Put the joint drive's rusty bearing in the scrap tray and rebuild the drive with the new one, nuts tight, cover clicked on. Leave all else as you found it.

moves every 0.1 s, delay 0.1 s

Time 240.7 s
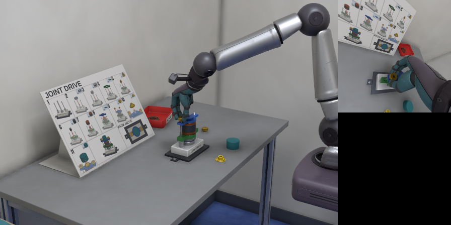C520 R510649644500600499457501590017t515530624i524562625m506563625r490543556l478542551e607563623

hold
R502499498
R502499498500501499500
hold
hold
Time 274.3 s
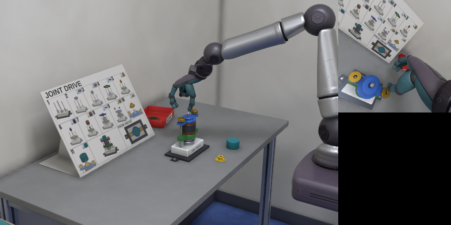C520 R513648671500600500416500554046t517520624i524581625m506581625r490540566l479539560e618565637

R516501495t498489501e511496495
R513500489t499487501
R507500485t501486501
R500500483t503488500
R493500484
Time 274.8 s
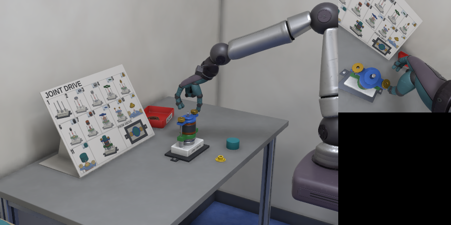C520 R518649669500600500416500554056t510510624i524581625m506581625r490540566l479539560e622563635

R487499487t506498500
R484499493t504502500
R484499499t504506500
R486500506t502508500
R490500511t500509500
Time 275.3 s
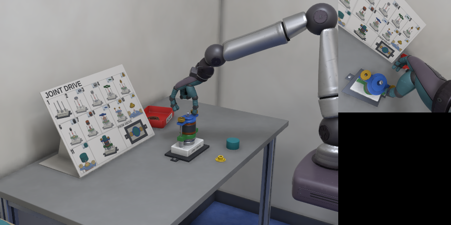C520 R512649665500600500416500554061t518505624i524581625m506581625r490540566l479539560e618564635

R497500512t498509500
R505499513t496507500
R512499512t495505500
R516499512
R518499508t492499501
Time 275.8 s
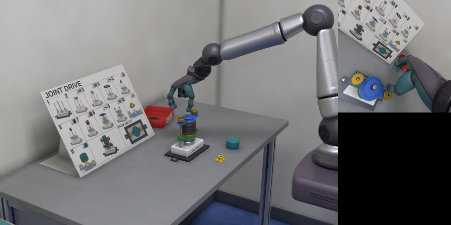C520 R512649669500600500416500555048t520518624i524581625m506581625r490540566l479539560e617565637

R518500503t492495501
R516501495t493492501
R513501490t496489500
R506500486t499491500
R500499485t502491500
